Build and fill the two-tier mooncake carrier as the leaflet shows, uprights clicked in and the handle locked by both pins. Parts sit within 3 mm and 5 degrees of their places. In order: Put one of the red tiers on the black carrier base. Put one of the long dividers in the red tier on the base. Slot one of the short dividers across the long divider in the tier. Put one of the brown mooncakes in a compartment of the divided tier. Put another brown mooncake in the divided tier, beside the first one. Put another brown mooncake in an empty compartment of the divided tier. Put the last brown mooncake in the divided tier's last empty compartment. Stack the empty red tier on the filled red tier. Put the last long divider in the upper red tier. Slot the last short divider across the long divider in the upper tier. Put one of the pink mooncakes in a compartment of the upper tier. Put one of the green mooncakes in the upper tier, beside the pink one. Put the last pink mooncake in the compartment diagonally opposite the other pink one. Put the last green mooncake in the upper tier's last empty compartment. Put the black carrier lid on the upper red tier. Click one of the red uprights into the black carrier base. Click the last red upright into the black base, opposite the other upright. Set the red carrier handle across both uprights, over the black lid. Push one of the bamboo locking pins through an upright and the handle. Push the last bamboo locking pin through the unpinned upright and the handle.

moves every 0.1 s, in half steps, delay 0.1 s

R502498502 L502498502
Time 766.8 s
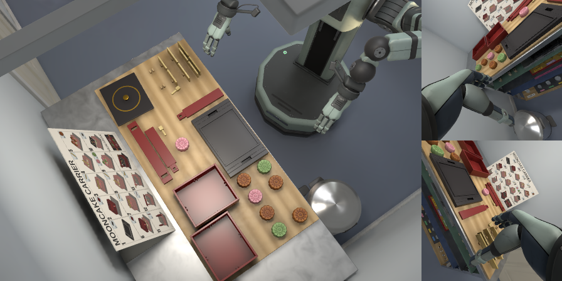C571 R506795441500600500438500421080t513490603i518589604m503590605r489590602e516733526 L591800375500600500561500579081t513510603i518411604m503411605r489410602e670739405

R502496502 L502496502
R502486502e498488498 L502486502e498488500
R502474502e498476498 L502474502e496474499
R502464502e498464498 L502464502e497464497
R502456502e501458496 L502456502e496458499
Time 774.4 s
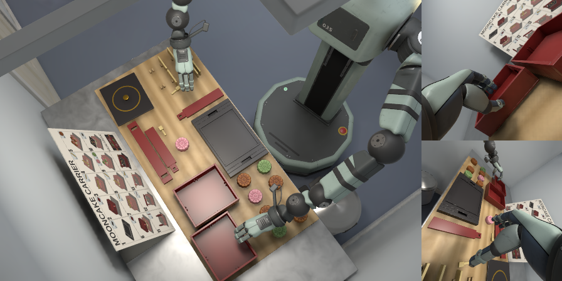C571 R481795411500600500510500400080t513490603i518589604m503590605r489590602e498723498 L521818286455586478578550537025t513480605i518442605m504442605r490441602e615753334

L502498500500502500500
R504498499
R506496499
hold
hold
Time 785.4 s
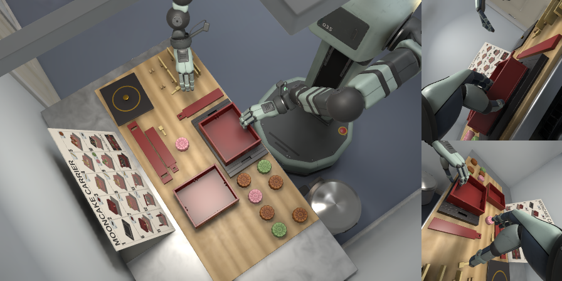C571 R481794411500600500510500400080t513490603i518589604m503590605r489590602e498722497 L528820378452584475582554522025t513479604i518442605m503442605r489442602e586734356

hold
hold
hold
L502474500
L501450504
L491440531
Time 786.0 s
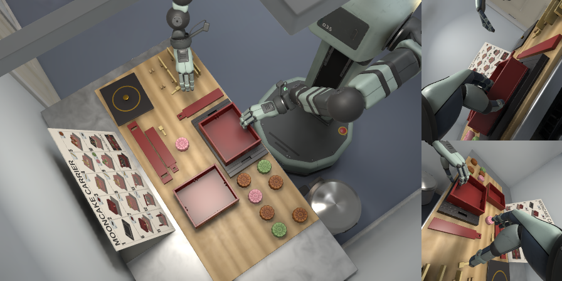C571 R481795411500600500510500400080t513490603i518589604m503590605r489590602e498722497 L528817378452584475581554522024t513479604i518442605m503442605r489442602e589733352

L476438560
L462434567
L452428559
L446418541
L442410520500500500500
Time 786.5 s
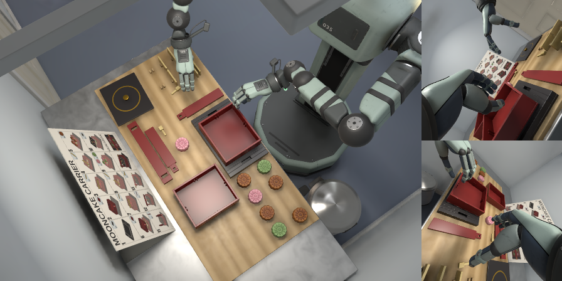C571 R481794411500600500510500400080t513490603i518589604m503590605r489590602e498722497 L519799393452584475582554521024t513479604i518442605m503442605r489442602e597760347

L447408490499506496500
L453412463494512492500
L463420436488520489500e499534524
L475432419487526485500e493506513
L490448408485528482500e497460477
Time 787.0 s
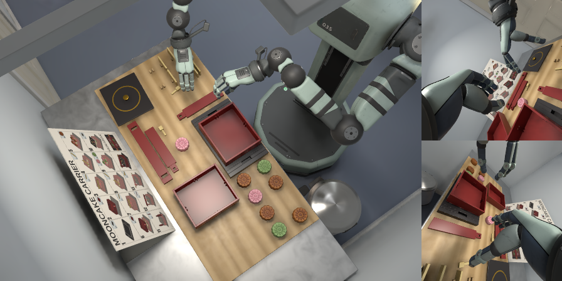C571 R481794411500600500510500400080t513490603i518589604m503590605r489590602e498722497 L505777385456586475587548509024t513479604i518442605m503442605r489442602e597774354

L501460404484530482500e514418439
L514472399484528482500e535404428
L525484397486528480500e550410431
L535498399490526481500e550442452
L540510402496526481500e547458463
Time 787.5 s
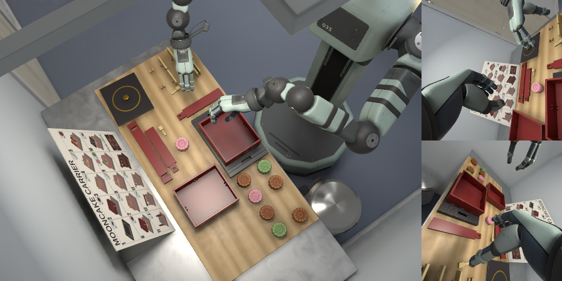C571 R481794411500600500510500400080t513490603i518589604m503590605r489590602e498722497 L508770358465590472593530479024t513479604i518442605m503442605r489442602e607754338

L547522410507524477500e543464471
L553530411513520476500e535474479
L559542421516518475500
L563548428516518475500e519472490
L567552437515518477500e517464489
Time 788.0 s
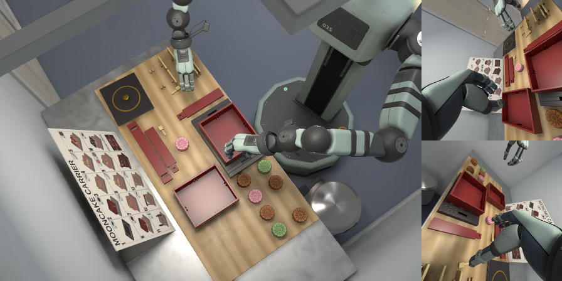C571 R481795411500600500510500400080t513490603i518589604m503590605r489590602e498722497 L522778334482597486592512462024t513479604i518442605m503442605r489442602e616746332

L567554447513518476500e505464495
L560550462511514480500e498476502
L544538475509510486500e491484504
L525522489506506491500
L511508498
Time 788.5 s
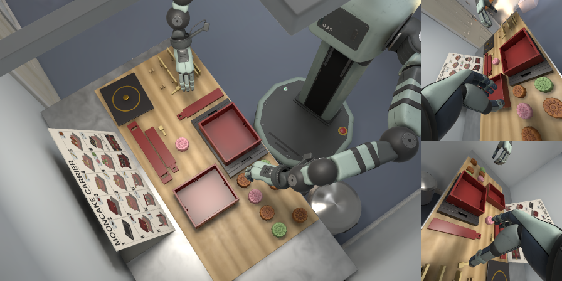C571 R481794411500600500510500400080t513490603i518589604m503590605r489590602e498722497 L537791323499600498587500451024t513479604i518442605m503442605r489442602e617740332

L503498503
hold
hold
hold
B504497497
B513490488
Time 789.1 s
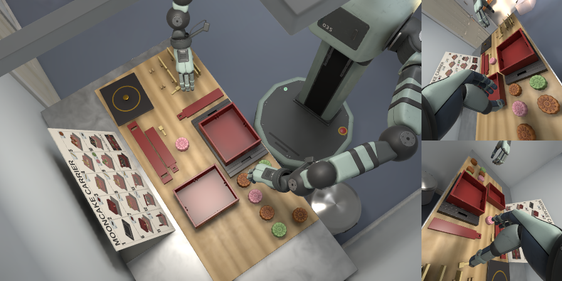C571 R481794411500600500509500400080t513490603i518589604m503590605r489590602e497722498 L537791323499600498587500451024t513479604i518442605m503442605r489442602e616740332

B524482477
R490506500500500498500 B531477471
R487508501 B530477473
B521484481
hold
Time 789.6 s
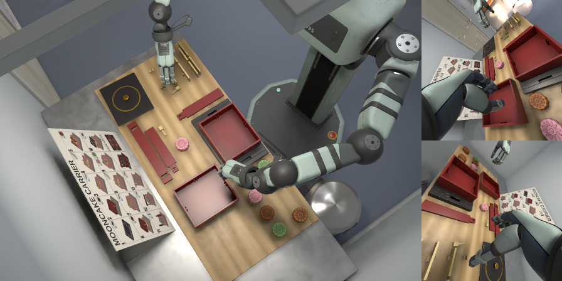C571 R460796419501600500501500400080t513490603i518589604m503590605r489590602e485722504 L508793326500600499583499444024t513479604i518442605m503442605r489442602e589740329

hold
hold
hold
hold
hold
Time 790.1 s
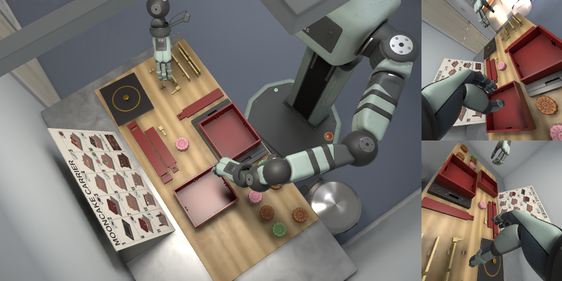C571 R463793420500600500501500400080t513490603i518589604m503590605r489590602e485722504 L511791327499600499583500444024t513479604i518442605m503442605r489442602e589740329

hold
hold
hold
hold
hold
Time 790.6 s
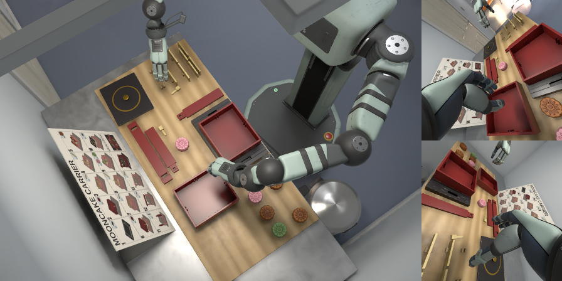C571 R461794420500600500501500400080t513490603i518589604m503590605r489590602e485722505 L509791327499600498582500443024t513479604i518442605m503442605r489442602e589740329

L498500502e498482502
Le504468501
Le506468499
L506498501500500502500e506470501
Le506468501
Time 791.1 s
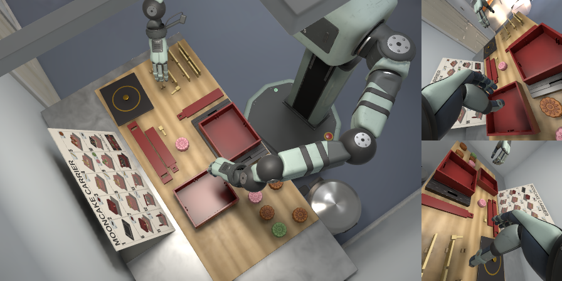C571 R460795420501600500500500400080t513490603i518589604m503590605r489590602e485722505 L508792327500600498583499444024t513479604i518442605m503442605r489442602e591733328

L504498501e501468504
Le498464508
Le496464509
L502498502e496468509
Le492474510
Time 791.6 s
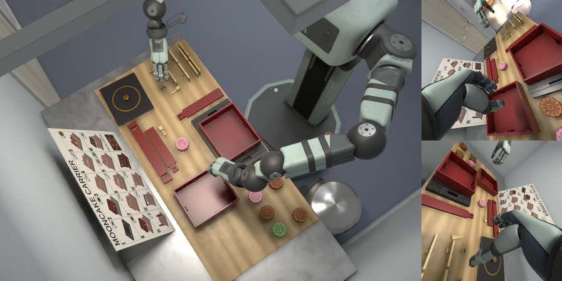C571 R461795420500600500500500400080t513490603i518589604m503590605r489590602e485722505 L508792327499600498583500444024t513479604i518442605m503442605r489442602e592723330

Le489476512
Le491476512
hold
hold
hold
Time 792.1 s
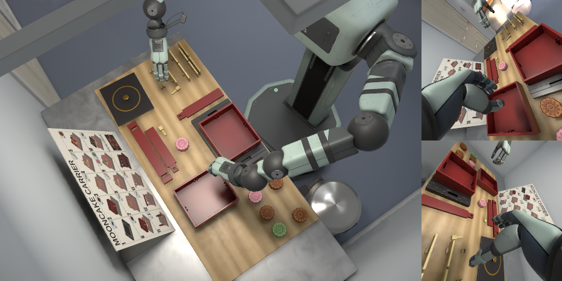C571 R461795420500600500500500400080t513490603i518589604m503590605r489590602e485722505 L508792327499600498583500444024t513479604i518442605m503442605r489442602e591719332

hold
R506504512500486500500t500502501i500498501m500498500r500498500 L521496497
R507508522500470500500t500505501i500495501m500494500r500495500 L540496495500498500500
R508510526500464502500t500508501i500492501m500491500r500492500 L561494491500494500500
R508510526500464502500t500510500i500490500m500490500r500490500 L580494489500492500500
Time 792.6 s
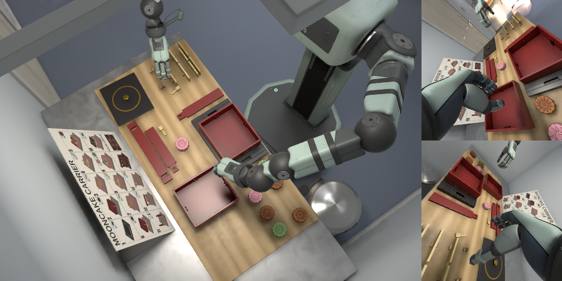C571 R461797424500600500518500402076t513495604i518583606m503584605r490585602e485723505 L516791326500600498584499445024t513479604i518442605m503442605r489442602e598716330

R509512525500464500500t500511500i500490500m500490500r500489500 L593496486500492500500
R509512525500464500500t500511500i500490500m500489500r500489500 L595500486500494500500
R506512526500464500500t500511500i500490500m500489500r500489500 L578506489502494498500
R505512526500464500500t500511500i500489500m500489500r500489500 L557508492502494498500
R505514526500464500500t500511500i500489500m500489500r500489500 L531506497
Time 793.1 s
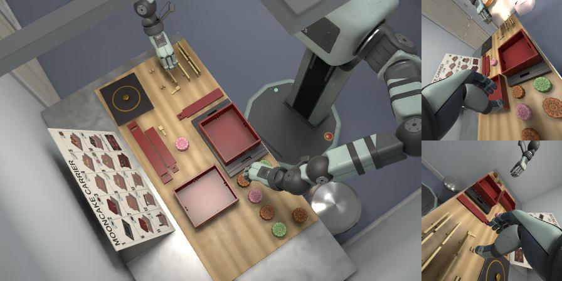C571 R463800430500600500550499414043t513511604i518567605m503567605r490567602e484721501 L537792323500600499587500451024t513479604i518442605m503442605r489442602e618714326

R506514526500464500500t500510500i500489500m500489500r500489500
R506512528500464500500t500508500i500495500m500495500r500495500 L502500500
R506512528500464502500t500503500i500496500m500496500r500496500
R508512526500464502500t500499500m500499500
R509512525500466500500t501508498i500493498m500496499
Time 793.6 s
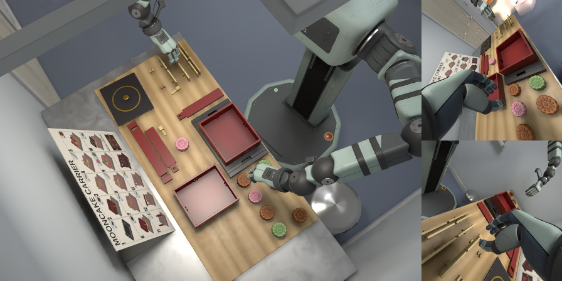C571 R464804438500600499576499436023t513521605i518556606m503557605r490557602e483717494 L538792323500600499587500451024t513479604i518442605m503442605r489442602e619714326

R507512524500466500500t500501500i500499500m500499500
R506512526500464500500t500505499i500497499m500498499
R506514526502464502500t499498501i500503501m500500501
R506514526502464502500
R506512526500464500500m500501500
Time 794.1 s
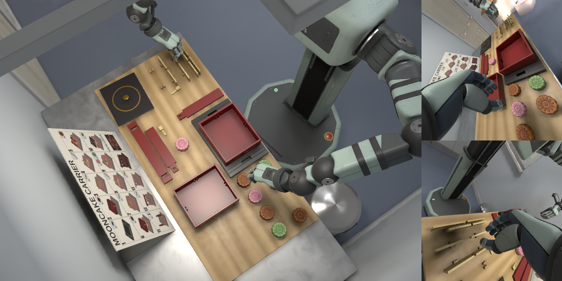C571 R465808444500600500594500465019t513523604i518555605m503555606r490556602e482713484 L538792323500600499587500451024t513479604i518442605m503442605r489442602e619714326

R506512526500464500500e500486447
R508514526500464500500e502484443
R509514525500464502500e505486442
R507514524500464502500e506490436
R506514526502464500500e507494430
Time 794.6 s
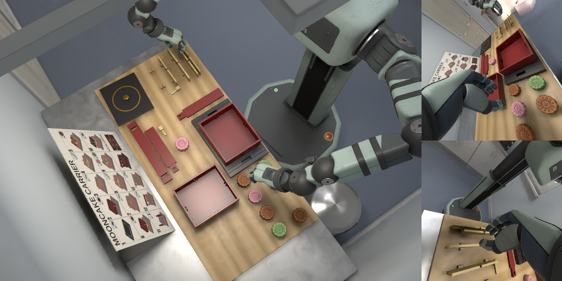C571 R466812451500600499600500498021t512523605i518556606m503556605r490556602e483709469 L538792323500600499587500451024t513479604i518442605m503442605r489442602e619714326

R506514526502464500500e508500426
R507516524500464502500e511508425
R507516524500464502500e514516421
R506514526500464500500e514526419
R505514524500464500500e517536416
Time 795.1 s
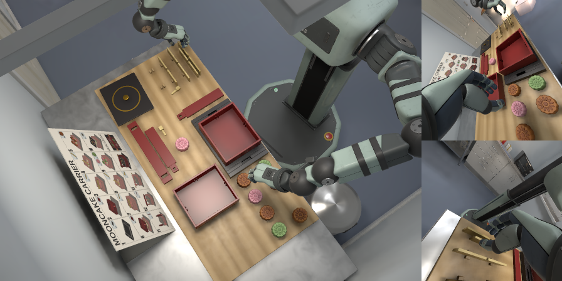C571 R467817458500600500595500531021t512523605i518556606m503556605r490556602e486711448 L538792323500600499587500451024t513479604i518442605m503442605r489442602e619714326

R505516524500464500500e519550414
R505518522500462500500e523564415
R506518520498466500500e526572422
R506510510498480500500e516552456
hold
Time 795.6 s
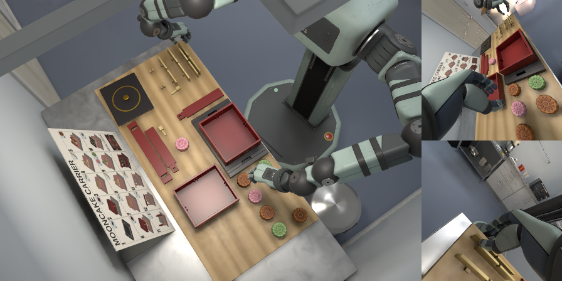C571 R468821463500600500582500558021t512523605i518556606m503556605r490556602e492726428 L538793323500600499587500451024t513479604i518442605m503442605r489442602e619714326

hold
R503500505500500500500
hold
hold
hold
R500500502
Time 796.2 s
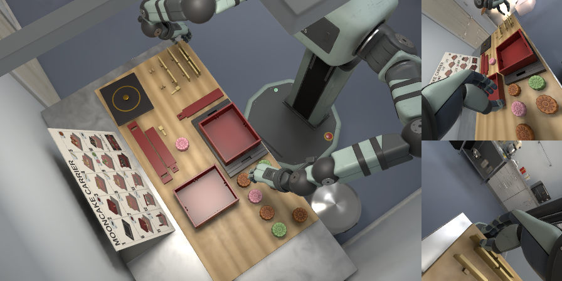C571 R469821463500600500581500558021t512523605i518556606m503556605r490556602e492726428 L538792323500600499587500451024t513479604i518442605m503442605r489442602e619714326

R499500504
L500498502
hold
hold
hold
R500514500
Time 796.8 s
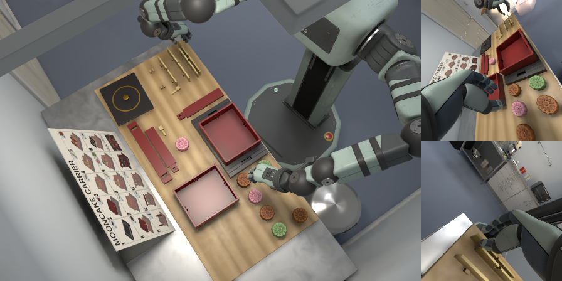C571 R468821463500600500581500558021t512523605i518556606m503556605r490556602e492727428 L538792323500600499587500451024t513479604i518442605m503442605r489442602e619714326

R498528500502498500500
R498530500e495534495
R500526500e496534499
R502520500e496522501
R503514503
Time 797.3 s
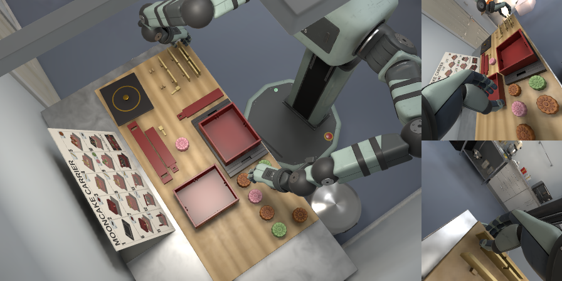C571 R468828463500600501581499559021t512523605i518556606m503556605r490556602e491734428 L538792323500600499587500451024t513479604i518442605m503442605r489442602e619714326

L503498503
hold
hold
hold
Rt501511499i501496500m500495500
Rt501512499i500492498m500492497
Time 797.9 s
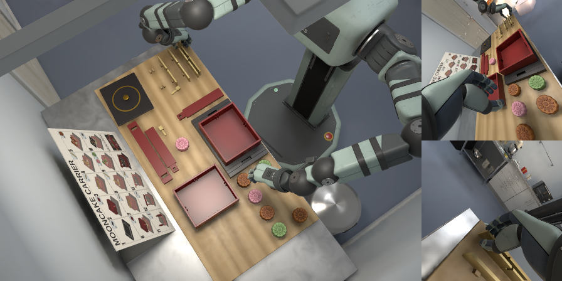C571 R468829463500600501581500559018t513525605i518555606m503555605r490556602e491734428 L538792323500600499587500451024t513479604i518442605m503442605r489442602e619714326

Rt502512498i500492498m500492497
Rt502511497i500492497m500492496
Rt502511497i500492497m500493496
Rt502515495i500492497m501493496
Rt502517493
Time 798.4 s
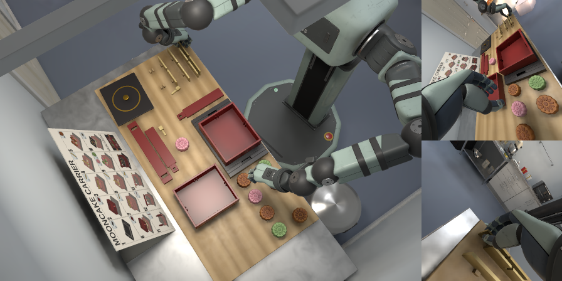C571 R468829463500600501581500559001t514534604i518547604m503547602r490556602e491734428 L538792323500600499587500451024t513479604i518442605m503442605r489442602e619714326

Rt501518493i499493497
Rt501519492
Rt500519491
hold
hold
R503486503 L489492514500494500500r500502500
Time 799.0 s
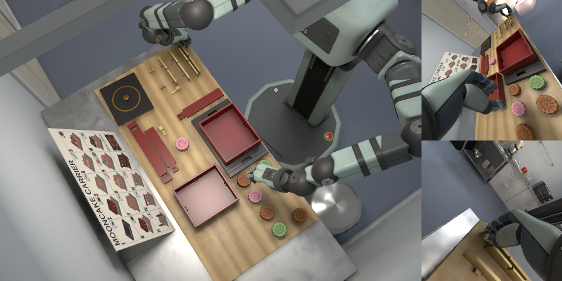C571 R468829463500600501581500559000t514535604i518548604m504547602r490556602e491734428 L538792323500600499587500451024t513479604i518442605m503442605r489442602e619714326

R505472503 L473484529500488500500t500494499i500503500m500501500
R507458506 L457476548498482500500t500499500i500501500r500501500
R508448500 L444470559498478502500t500497500i500502500r500501500
R516446465498506500500 L434466567500474502500t501489497i500506498m500504499
R524450430500512500500 L427466570502470500500t500499500i500501500m500501500
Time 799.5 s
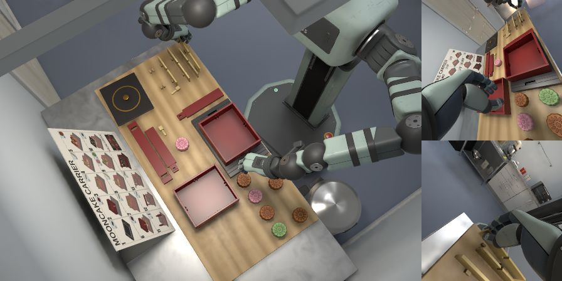C571 R470818460500600500582500557000t514536604i519548604m504547602r490556602e494726425 L525786335500600498595500468016t513474604i518446605m503444605r490444602e611709329

R527456408500514500500 L425468571500470500500t500503501
R528462402500514500500 L426470574500470500500i500497501
R528462402500514500500 L426472576500470500500
R530464402500514500500 L426474576500470502500e417486549
R530464402498514500500 L428486576500470502500e414496553
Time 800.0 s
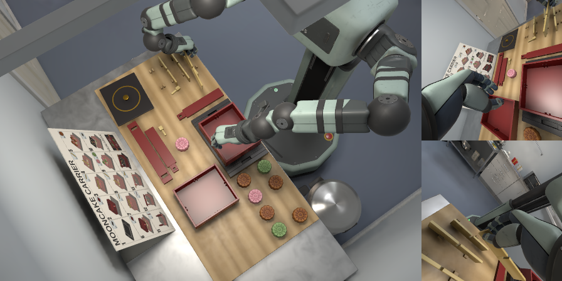C571 R476808436500600501588500547000t514536604i519548604m504547602r490556602e501713424 L506779352501600498600499493019t513476605i518445605m503444605r490444602e591702340

R528464402498514500500 L433502569500472500500
R529466400500514500500 L457524546500480500500
R530468400500514500500 L483542519500488500500
R531466398498516500500 L500532502
R531466398498516500500
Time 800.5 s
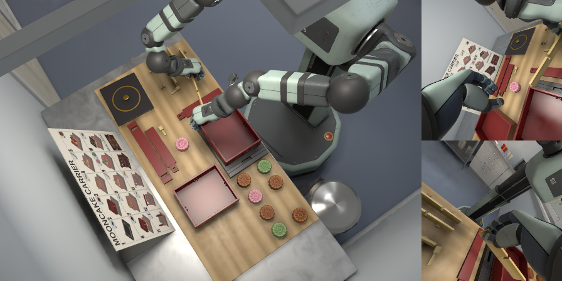C571 R483799409500600501593500536000t514536604i519548604m504547602r490556602e499709429 L493784365501600498599499512020t513476605i518444605m503444605r490444602e577705349

R532470401500514500500
R531474407500514500500
R524482421498512500500
R519490441498510500500
R513494468
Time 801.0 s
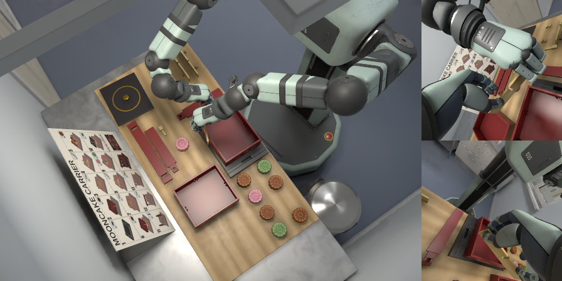C571 R490793384500600501597500524000t514536604i519548604m504547602r490556602e495716428 L494785364501600498599499512020t513476605i518444605m503444605r490444602e577705349

hold
hold
hold
hold
hold
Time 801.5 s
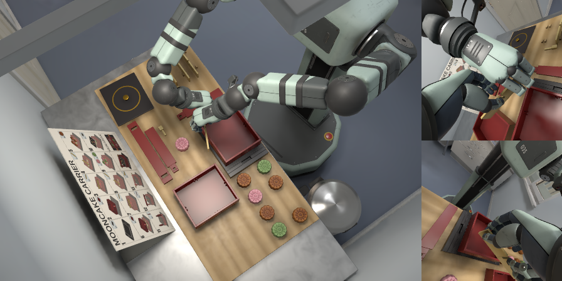C571 R491792382500600501597500523000t514536604i519548604m504547602r490556602e495716428 L494785364501600498599499512020t513476605i518444605m503444605r490444602e577705349

L501506496503502505500
L502512492506506508500
L503518495505506505500
R504500501 L502522498
L502524502
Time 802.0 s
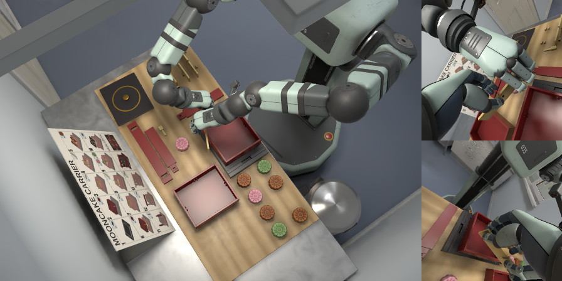C571 R491793381500600501597500523000t514536604i519548604m504547602r490556602e495716428 L493789363497600501600503508020t513476605i518444605m503444605r490444602e578708345

L501524504
L501518504
L502512502
L502506500
hold
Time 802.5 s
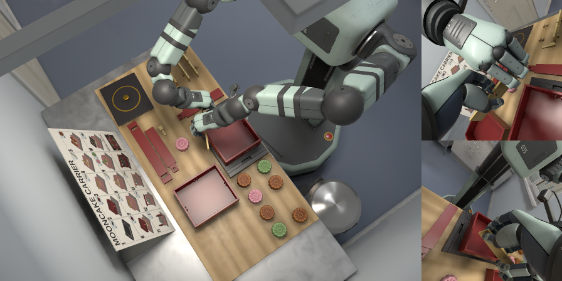C571 R491793381500600501597500523000t514536604i519548604m504547602r490556602e495716428 L493793364497600501600502508020t513476605i518444605m503444605r490444602e576711345

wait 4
L504498501
hold
hold
hold
Lt501489499i500505500m500505500
Lt501488499i500508498m500508497
Lt501488498i500508498m500508497
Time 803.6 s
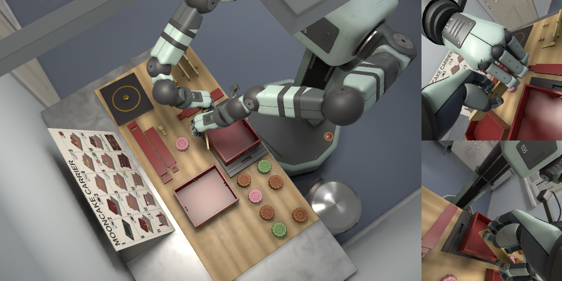C571 R491793381500600501597500523000t514536604i519548604m504547602r490556602e495716428 L493793363497600501600503508008t514469604i518449605m503448604r490444602e577711345

Lt501490497i500508497m500508496
Lt502488496i500508497m501507496
Lt502483493m501507496
L502498502i499508497
Lt501483493
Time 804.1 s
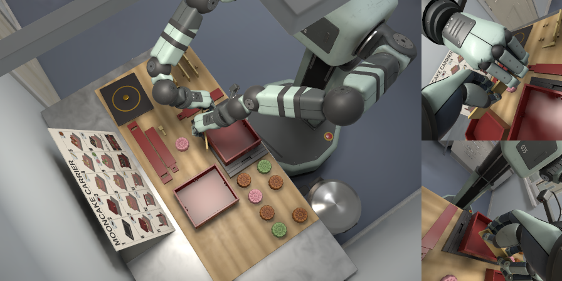C571 R491793381500600501597500523000t514536604i519549604m504547602r490556602e495716428 L493793363497600501600502508000t514465604i518453604m504453602r490444602e577711345

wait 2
Rt499503499i500496499m500497499
Rt499500500i500499500m500499500
Rt500500499i500501500m500501500r500501500
Rt500500499
Ri500501500m500501500r500502500
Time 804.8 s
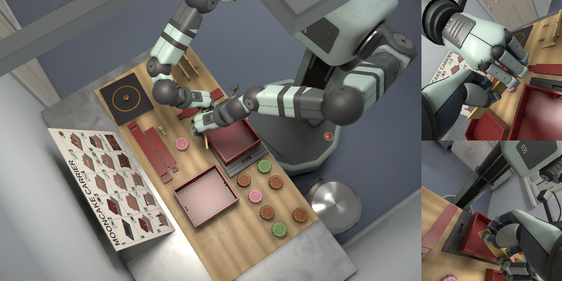C571 R491793381500600501597500523003t514533604i519550604m504548602r490557602e495716428 L493793364497600501600503508000t514465604i518452604m504453602r490444602e576711345

Rt500499500i500502500m500502500r500502500
Rt500495500i500505500m500505500r500505500
Rt499489501i500507501m500508502
Rt499491501i499506501r500502500
Rm499504502r500499500
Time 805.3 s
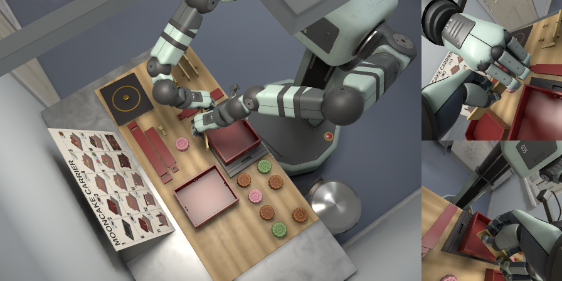C571 R491793381500600501597500523016t514526604i519556605m505555603r490562602e495716428 L493793364497600501600503508000t514465604i518452604m504453602r490444602e576711345

R503486503i499500500r500498500 L504494501
R503460503m499500501r500497500 L504484501
R503454507500508500500r500497500 L514486503501498496500
R501470513500524500500r500497500 L535500510503492486500
R498490520500534500500 L550518515503488478500
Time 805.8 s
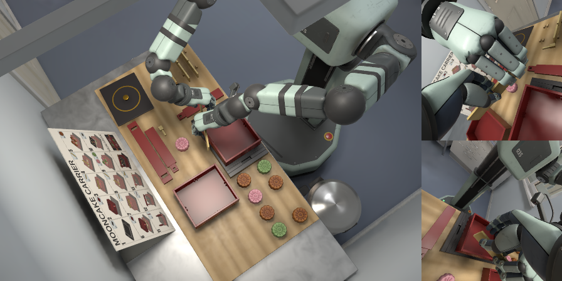C571 R491786382500600501599500515021t513523605i518557605m503557605r490558602e495711432 L497792364502600502599498511000t514465604i518452604m504453602r490444602e577709346

R495500523500536500500 L558534517504486474500
R494502525500538500500 L562546518504484472500e487514503
R494504525500538500500 L558554515504484472500
R495504523500536500500 L544554512503486476500
R495504523500536500500 L527550508502490482500
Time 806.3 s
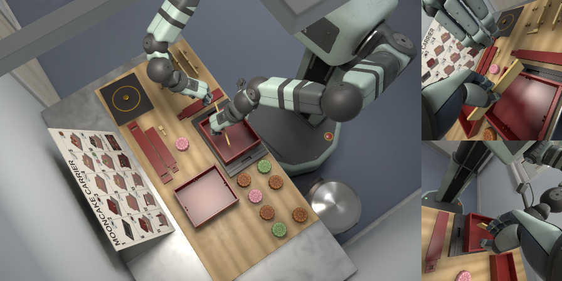C571 R489786388500600501599500483021t513523605i518557605m503557605r490557602e496702438 L511803368523597507594476524000t514465604i518452604m504453602r490444602e574712348

R495504523500538500500 L511536505503494488500
R497506524500538500500 L504516501
R497506524500536500500
R497504524500536500500
R495504523500536502500
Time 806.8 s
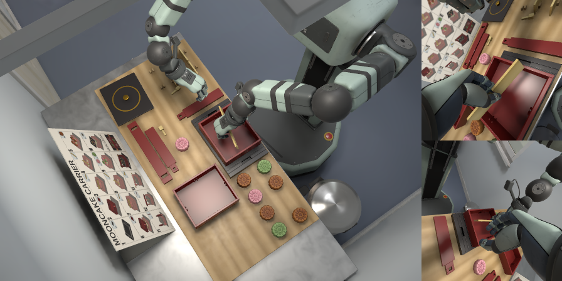C571 R487788394501600501587500450021t513523605i518557605m503557605r490557602e497696445 L513809369530595510591469527000t514465604i518452604m504453602r490444602e571714348

R495506523502538500500
R495506523502538500500
R495506521500536500500
R495506521500536500500e500490529
R495506523500536500500
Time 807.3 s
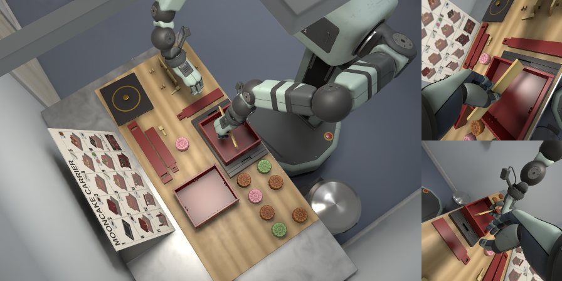C571 R485790401501600501564500423021t513523605i518557605m503557605r490557602e498691452 L513809369530595510591469527000t514465604i518452604m504453602r490444602e572714348

R495506523500536502500
R495506521500538502500
R497508522500538500500
R497508522500536500500
R495510521500536500500
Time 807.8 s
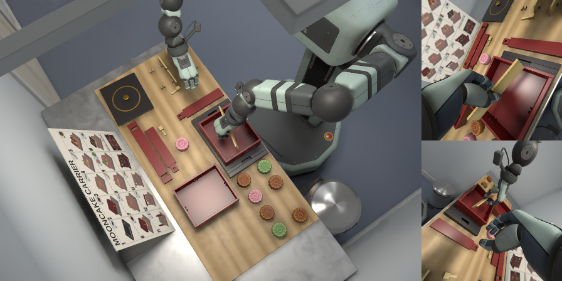C571 R482793407501600501530501404021t513523605i518557605m503557605r490557602e500688458 L513809369530595510591469527000t514465604i518452604m504453602r490444602e572715348

R496512520500538500500
R497510514500530500500
R501504506
hold
hold
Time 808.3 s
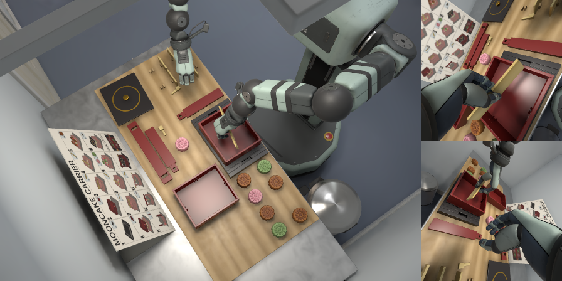C571 R481795410501600501510501400021t513523605i518557605m503557605r490557602e500687460 L513809369530595510591469527000t514465604i518452604m504453602r490444602e572715348

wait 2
R504496499
hold
R504498499
hold
L502500498
hold
L505504495509500498500
